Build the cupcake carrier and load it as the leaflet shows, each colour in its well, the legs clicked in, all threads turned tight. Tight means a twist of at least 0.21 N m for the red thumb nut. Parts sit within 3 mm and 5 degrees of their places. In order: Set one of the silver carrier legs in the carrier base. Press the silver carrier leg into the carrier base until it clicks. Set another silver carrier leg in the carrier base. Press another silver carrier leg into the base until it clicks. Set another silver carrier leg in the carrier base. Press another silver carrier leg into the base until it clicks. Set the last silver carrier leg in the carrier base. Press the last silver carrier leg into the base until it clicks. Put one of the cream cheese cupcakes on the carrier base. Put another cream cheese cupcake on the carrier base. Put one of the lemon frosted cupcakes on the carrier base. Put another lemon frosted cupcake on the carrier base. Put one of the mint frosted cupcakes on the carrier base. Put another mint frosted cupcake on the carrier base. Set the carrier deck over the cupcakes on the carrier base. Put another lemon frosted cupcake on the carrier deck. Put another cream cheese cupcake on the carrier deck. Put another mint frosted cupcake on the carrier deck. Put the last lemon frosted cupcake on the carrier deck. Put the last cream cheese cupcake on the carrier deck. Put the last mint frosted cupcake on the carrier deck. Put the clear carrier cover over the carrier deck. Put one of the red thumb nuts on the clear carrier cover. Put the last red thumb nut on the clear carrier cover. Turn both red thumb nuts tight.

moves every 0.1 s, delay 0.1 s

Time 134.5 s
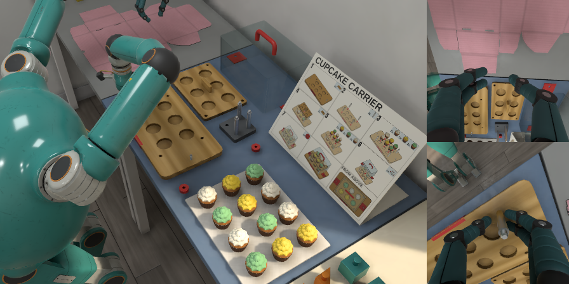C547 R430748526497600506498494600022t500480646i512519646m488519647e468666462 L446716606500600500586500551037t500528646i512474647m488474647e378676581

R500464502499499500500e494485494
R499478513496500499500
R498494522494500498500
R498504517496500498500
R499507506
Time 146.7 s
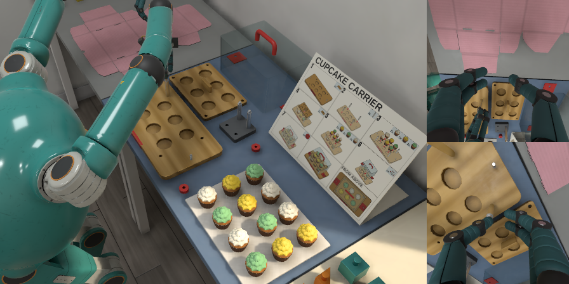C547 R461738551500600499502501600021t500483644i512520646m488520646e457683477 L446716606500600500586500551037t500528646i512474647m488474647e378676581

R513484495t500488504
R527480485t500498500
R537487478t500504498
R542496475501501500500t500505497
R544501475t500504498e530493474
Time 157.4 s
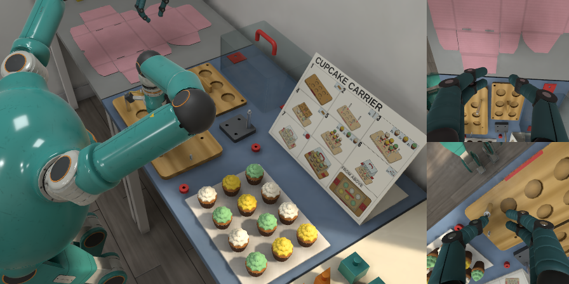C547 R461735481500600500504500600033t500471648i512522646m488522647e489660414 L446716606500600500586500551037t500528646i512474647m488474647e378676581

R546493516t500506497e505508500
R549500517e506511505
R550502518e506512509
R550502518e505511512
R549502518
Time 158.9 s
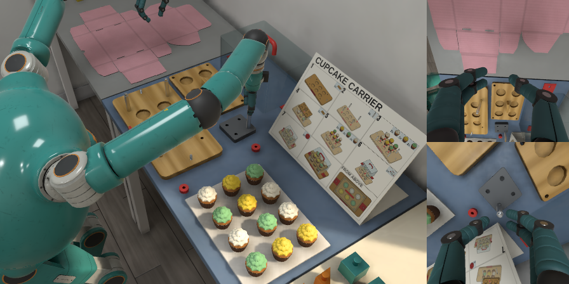C547 R529737504500600500503500600028t500477645i512522646m488522647e492681440 L446716606500600500586500551037t500528646i512474647m488474647e378676581

hold
hold
R499505500
R498510499
R499520499
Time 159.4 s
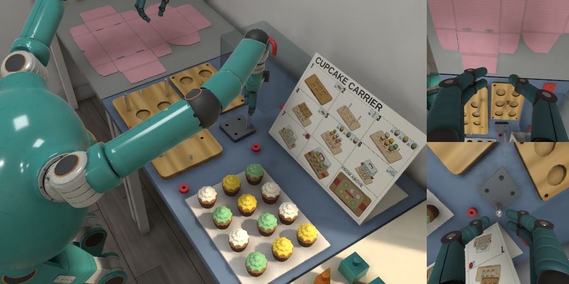C547 R529738504500600500503500600028t500477645i512522646m488522647e493682440 L446716606500600500586500551037t500528646i512474647m488474647e378676581

R500529500
R500532500
R500527500
R500516500
hold
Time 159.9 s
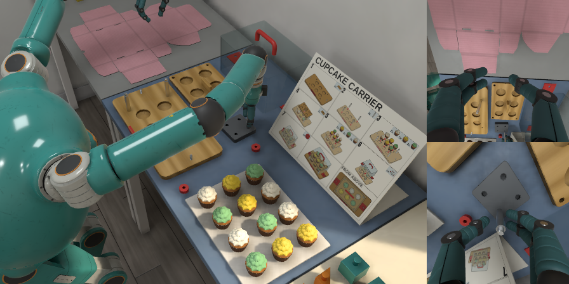C547 R529752504500600500503500600028t500477645i512522646m488522647e495688439 L446716606500600500586500551037t500528646i512474647m488474647e378676581

hold
hold
Rt500505500i500496500m500494500
hold
Rt500505500i500496500m500494500
Rt500505500i500496500m500494500
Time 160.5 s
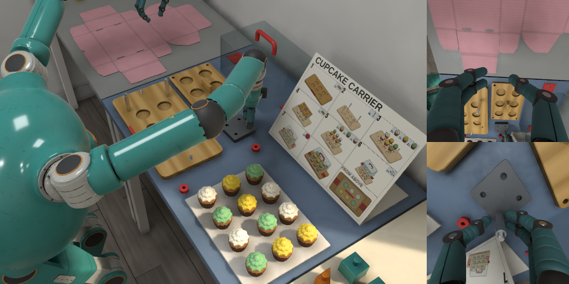C547 R529753504500600500503500600021t500481645i512519646m488517647e495688439 L446716606500600500586500551037t500528646i512474647m488474647e378676581

Rt500505500i500496500m500494500
Rt500505500i500496500m500494500
Rt500505500i500495500m500494499
Rt500505500i500495500m500494499
Rt500505500i500495500m500494500
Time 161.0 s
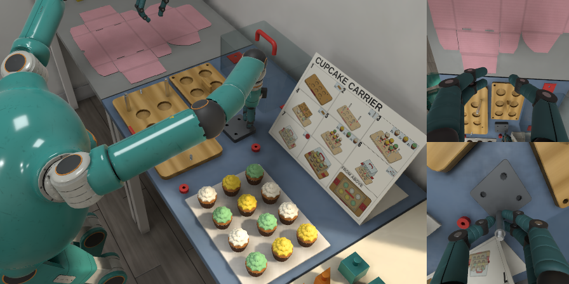C547 R529753504500600500503500600007t500488646i512513647m488509647e495688439 L446716606500600500586500551037t500528646i512474647m488474647e378676581

Rt500502499i500499499m500499499
Rt500504497i500497498m500498498
Rt500507496i500494497m500496497
R499491500t500508497m500495498
R499474500t500507497e496484500 Le500500500
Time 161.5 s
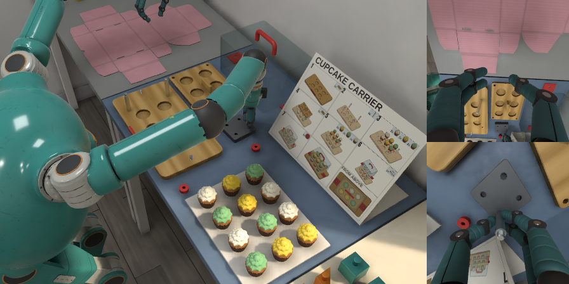C547 R529753504500600500503500600003t500490645i512512646m488507646e495688439 L446716606500600500586500551037t500528646i512474647m488474647e378676581

R488468496500500499500i500493497m500497499
R469477490i500492497
R456490486500499500500
R451498484e502482471
R448504483e500483475
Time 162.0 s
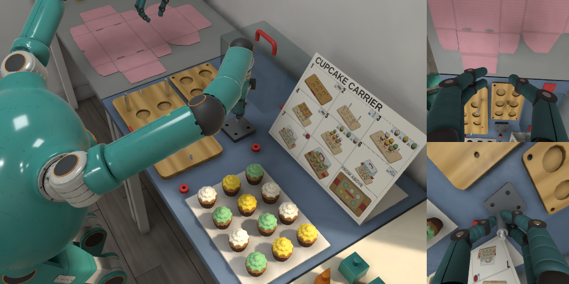C547 R515742500501600500502500600002t500490645i512512646m488506645e495676427 L446716606500600500586500551037t500528646i512474647m488474647e378676581

R447506483500499500500e499486480
R454509486e499491486
R467516490
R481515494
hold
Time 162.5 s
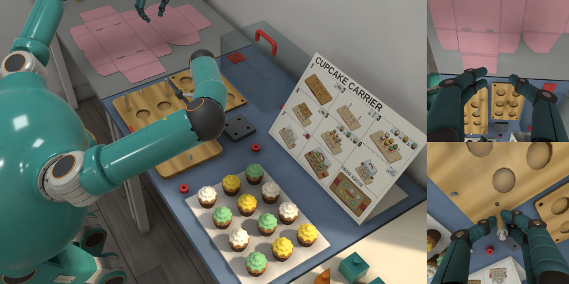C547 R491748492501600500501500600002t500490645i512512646m488506645e495672421 L446716606500600500586500551037t500528646i512474647m488474647e378676581

R499502500
R500500500
R500500500500499501500
hold
hold
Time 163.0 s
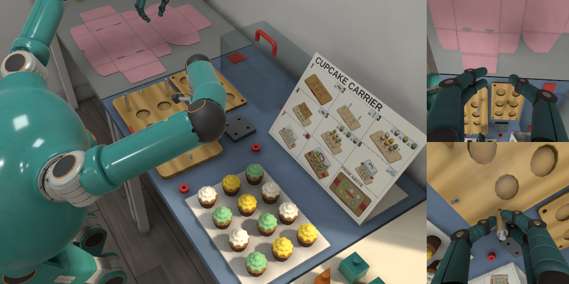C547 R490749492500600500501500600002t500490645i512512646m488506645e495672421 L446716606500600500586500551037t500528646i512474647m488474647e378676581

R502502500502500502500
R503505500503500503500
R503506499
R501506500501500501500
R500506500
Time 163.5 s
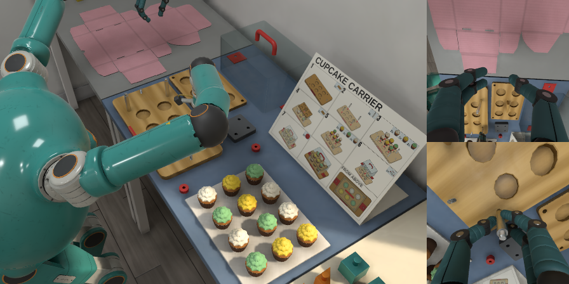C547 R491751492497600503501497600002t500490645i512512646m488506645e496675419 L446716606500600500586500551037t500528646i512474647m488474647e378676581

R499506500
R500504500
hold
hold
Rt500505499i500493498m500499500
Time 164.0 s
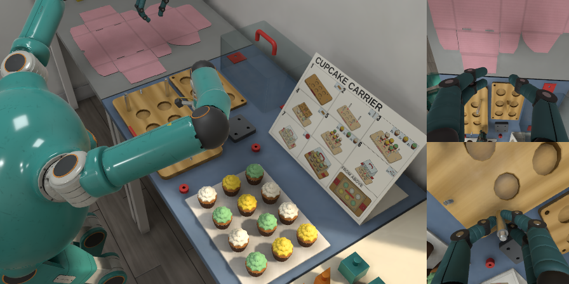C547 R491753492497600503501497600002t500491644i512512646m488506645e497675419 L446716606500600500586500551037t500528646i512474647m488474647e378676581

Rt500502499i500498499
Rt500499500i500501500m500501500
R500501500t500498500i500502500m500502500
Rt500497500i500503500m500504500
Rt500496500i500504500m500505500
Rt500493500i500508500m500512501
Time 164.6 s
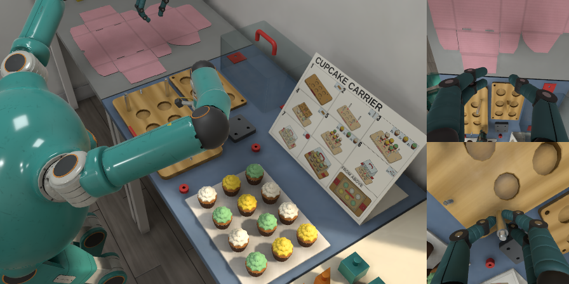C547 R491753492497600503501497600007t500488645i512515646m488508645e497676419 L446716606500600500586500551037t500528646i512474647m488474647e378676581

Rt500493500m500511501
Ri500502500m500507501
Ri500499500
R500497500i500498500
R500485500
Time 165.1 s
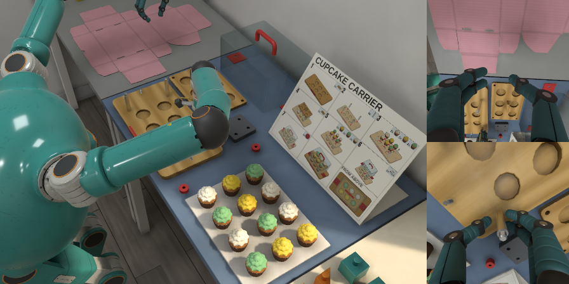C547 R491753492497600503501497600022t500480645i512521646m488519647e497676419 L446716606500600500586500551037t500528646i512474647m488474647e378676581

R500471500e494485496
R500464500
R500466502
R499480512498500498500
R498494521496500497500
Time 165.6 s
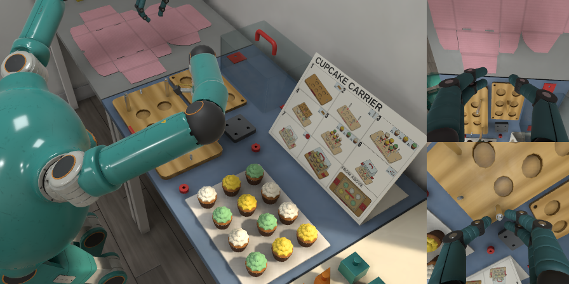C547 R491738493497600504501496600022t500480645i512520646m488519647e494669420 L446716606500600500586500551037t500528646i512474647m488474647e378676581

R498503517
R499506507499500499500
R500508500
R500510499t500499501
R500513499
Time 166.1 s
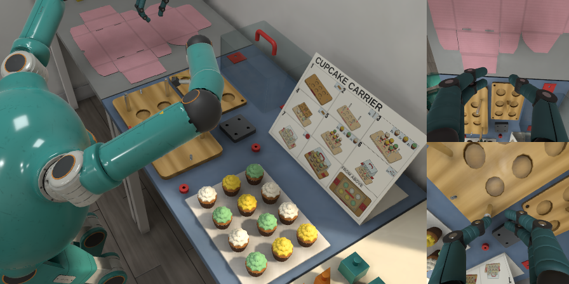C547 R491739498500600500501500600020t500482644i512520646m488519647e493670426 L446716606500600500586500551037t500528646i512474647m488474647e378676581

R501516499t500496503
R501516500t500496503
hold
Rt500494504
hold
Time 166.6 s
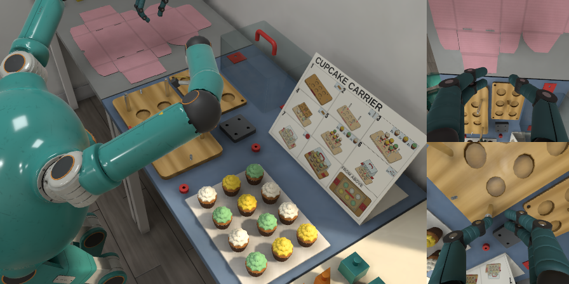C547 R491739498501600499501501600019t500483643i512520646m488519647e493670426 L446716606500600500586500551037t500528646i512474647m488474647e378676581

R501513500t500487504i500505500m500506500
R501499499t500476504i500513500m500514500e499496497
R501484495t500464502i500521500m500521500e497489491
R502478477501501500500t500462498i500525500m500525500
R503484458t500479498i500524500m500524500
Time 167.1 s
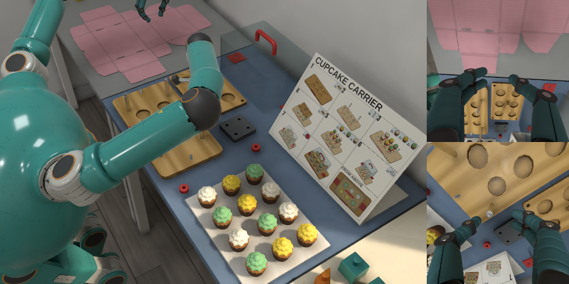C547 R491734494500600499501501600072t500450646i512539647m488538647e492666421 L446716606500600500586500551037t500528646i512474647m488474647e378676581

R505496447501501500500t500493499
R506504445500501500500t500501500e501500445
R505508445499502500500e498503446
R504508445e495506446
R504508444499501500500i500501500
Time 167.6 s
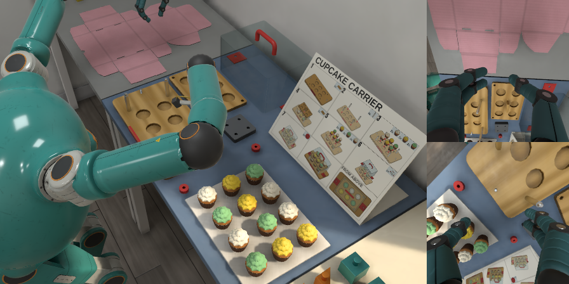C547 R493735468500600500504500600094t500443645i512554647m488554647e493667397 L446716606500600500586500551037t500528646i512474647m488474647e378676581

R505508444500501500500
R505509445499502500500m500501500
R505509446499502500500
R504509454
R503509465499501500500
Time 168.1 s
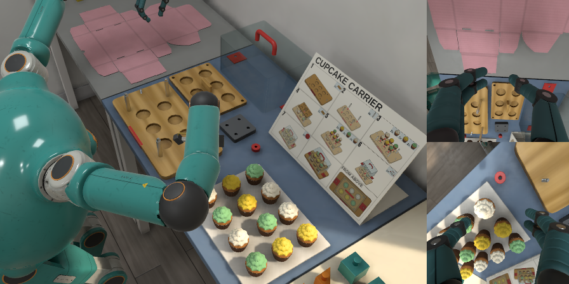C547 R494740436500600501506499600094t500444645i512555647m488555647e483677363 L446716606500600500586500551037t500528646i512474647m488474647e378676581

R501506481
hold
hold
hold
R499515502t500505501i500496500m500497500
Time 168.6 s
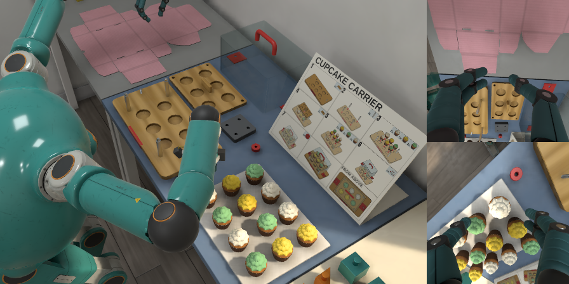C547 R495742431500600500507500600094t500444645i512555647m488555647e481679359 L446716606500600500586500551037t500528646i512474647m488474647e378676581

R497530503t500513501i500489500m500489500
R497534503t500512500i500488500
R499529501i500488500m500489500e504502504
R500519500t500504500i500488500m500489500
R500509500t500503500i500488500m500488500
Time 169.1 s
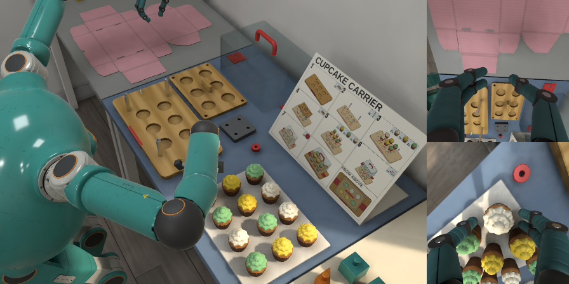C547 R494756432500600500507500600067t500456646i512540647m488541647e484680361 L446716606500600500586500551037t500528646i512474647m488474647e378676581

Rt500505500i500488500m500488500
R500501500t500510500i500494500m500488500
Rt500512500i500495500m500494500
R500497501t500512500i500495500m500495500
R499484502t500501499i500497499m500497499
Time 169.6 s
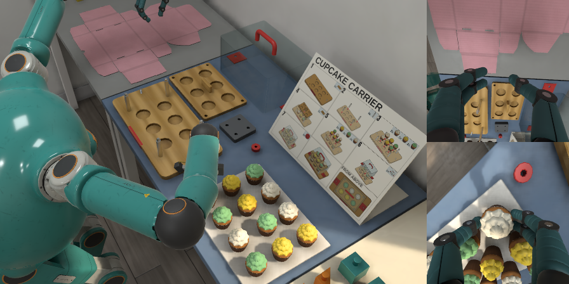C547 R494757432500600500507500600047t500466646i512530647m488529647e484680361 L446716606500600500586500551037t500528646i512474647m488474647e378676581

R497472506500498500500t500502499i500494499m500493498
R492473521500495500500
R486481538500493500500t500506499i500494499m500493499
R483489547500491500500i500496499m500495499e518481546
R481493549500490500500e516481550
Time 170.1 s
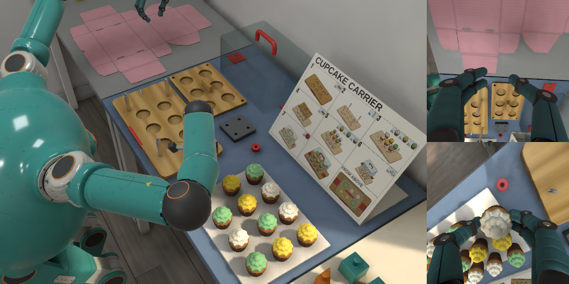C547 R489745446500600500497500600044t500465646i512527647m488526647e489674374 L446716606500600500586500551037t500528646i512474647m488474647e378676581

R481494548500490501500e513484551
R481494548501491501500
R481495548501491500500
R481495548501490500500
R481495548501490501500e499493551
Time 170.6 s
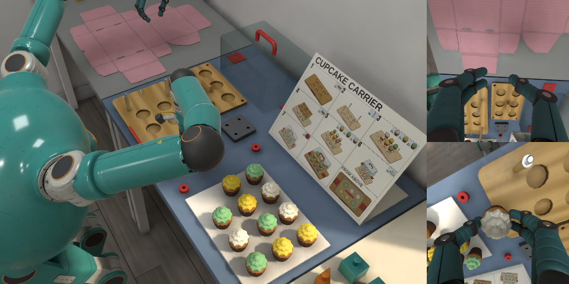C547 R479742473501600500479501598043t500466645i512526646m488526646e494668402 L446716606500600500586500551037t500528646i512474647m488474647e378676581

R481494548500490501500
R482494548500490500500
R482495548501491500500
R481495547501491500500e488500546
R481494547501490500500t500505499i500496499m500495499e485501546
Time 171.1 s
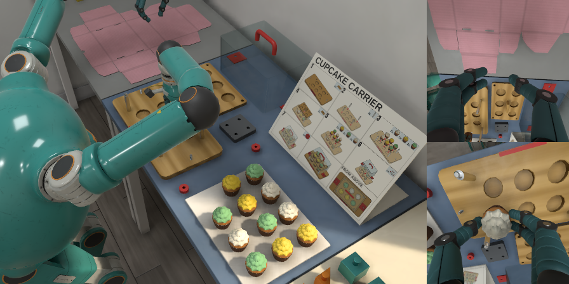C547 R470739499500600499461501592042t500467645i512526646m488526646e490667430 L446716606500600500586500551037t500528646i512474647m488474647e378676581

R482494547501490500500e483503544
R482495547500491501500e481506543
R482496547500491500500e478509544
R482499545501491500500e476510542
R486515535501492500500e482515533
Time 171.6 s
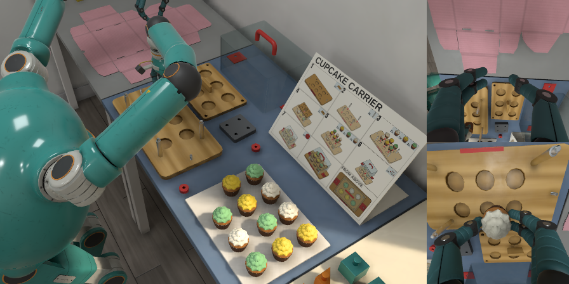C547 R460737525500600499445501584041t500467645i512525646m488525646e479670455 L446716606500600500586500551037t500528646i512474647m488474647e378676581

R491531523501495500500e491520523
R497536511e498519513
R500529503
R500517499
hold
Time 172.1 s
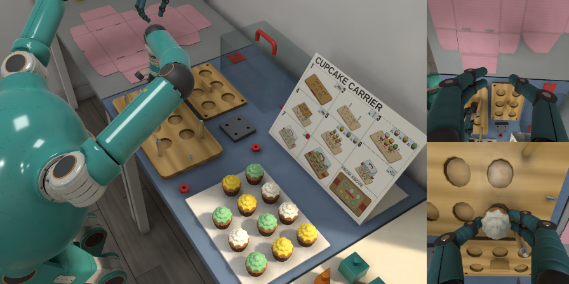C547 R458751531500600499442500581041t500467645i512525646m488525646e476678462 L446716606500600500586500551037t500528646i512474647m488474647e378676581

hold
R500500500
hold
R502504503
R503507506
R502509505
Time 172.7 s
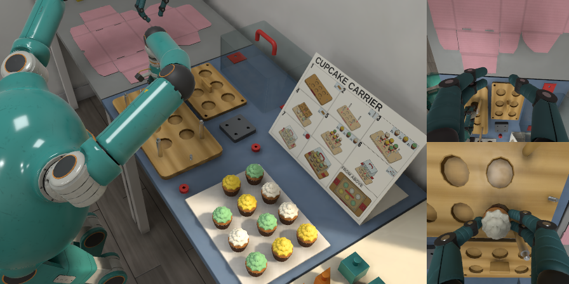C547 R459752532500600500442500581041t500467645i512525646m488525646e476680462 L446716606500600500586500551037t500528646i512474647m488474647e378676581

R501509502
R500507500
R500504500
hold
hold
